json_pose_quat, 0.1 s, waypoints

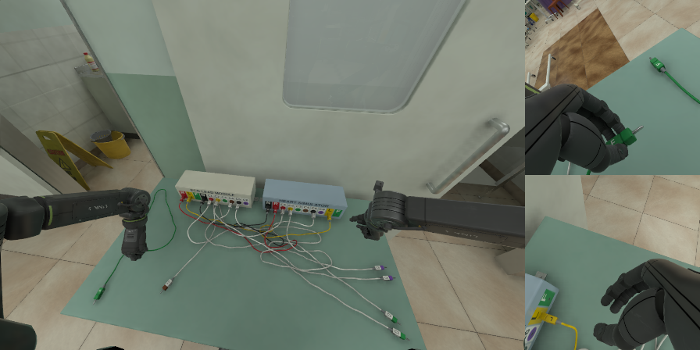R 433 -310 172, 48 35 -80, -22 -84 -50, 19, tips 13 23 104, 20 55 106, 5 55 105, -8 34 55, -18 33 50. L 375 430 76, 6 9 -99, 100 2 6, 8, tips 12 -29 104, 20 -49 105, 5 -49 105, -8 -36 47, -18 -35 43. Base. Camera 135 1 694, 70 0 -71, 1 -100 0
{"right": {"position": [0.433, -0.310, 0.172], "rotation": [0.228, -0.933, 0.171, -0.218], "gripper": 0.019, "thumb": [0.013, 0.023, 0.104], "index": [0.020, 0.055, 0.106], "middle": [0.005, 0.055, 0.105], "ring": [-0.008, 0.034, 0.055], "little": [-0.018, 0.033, 0.050]}, "left": {"position": [0.375, 0.430, 0.076], "rotation": [0.010, -0.699, -0.713, -0.055], "gripper": 0.008, "thumb": [0.012, -0.029, 0.104], "index": [0.020, -0.049, 0.105], "middle": [0.005, -0.049, 0.105], "ring": [-0.008, -0.036, 0.047], "little": [-0.018, -0.035, 0.043]}, "base": [0.000, 0.000, 0.000]}

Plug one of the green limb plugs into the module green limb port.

{"right": {"rotation": [0.227, -0.934, 0.169, -0.217], "gripper": 0.020, "thumb": [0.012, 0.023, 0.104], "middle": [0.006, 0.056, 0.105], "ring": [-0.009, 0.034, 0.054], "little": [-0.018, 0.033, 0.048]}, "left": {"position": [0.392, 0.418, 0.076], "rotation": [0.001, -0.775, -0.629, -0.058], "gripper": 0.000, "thumb": [0.012, -0.046, 0.097], "index": [0.018, -0.042, 0.103], "middle": [0.005, -0.040, 0.101], "ring": [-0.009, -0.034, 0.048]}}
